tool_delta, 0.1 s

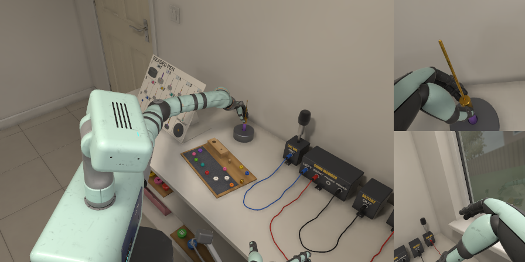R 151 543 332, 45 44 78, 90 -21 -39, 81, tips 13 -10 103, 18 89 104, 3 90 105. L 221 876 1218, 44 88 -17, -36 0 -93, 20, tips 13 -23 105, 20 -55 105, 6 -55 105. Base. Camera 981, 0 62 79, 100 0 0

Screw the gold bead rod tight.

R500500500 L500502500515500471501t500500500i500500500m500500500 B500500500
